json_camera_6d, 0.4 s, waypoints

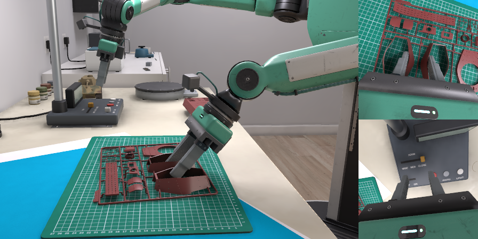R -230 -115 1060, -27 93 24, -7 -26 96, 44. L -8 90 683, -64 77 7, -20 -26 94, 42. Camera 293, 1 -96 -26
{"right": {"position": [-0.230, -0.115, 1.060], "rotation": [-0.960, -0.242, -0.140, -0.073, -0.264, 0.962], "gripper": 0.044}, "left": {"position": [-0.008, 0.090, 0.683], "rotation": [-0.745, -0.585, -0.322, -0.204, -0.260, 0.944], "gripper": 0.042}}

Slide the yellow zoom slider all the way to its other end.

{"right": {"position": [-0.212, -0.130, 1.058], "rotation": [-0.960, -0.242, -0.140, -0.074, -0.263, 0.962], "gripper": 0.110}, "left": {"position": [-0.008, 0.092, 0.684], "rotation": [-0.744, -0.586, -0.321, -0.202, -0.260, 0.944], "gripper": 0.037}}
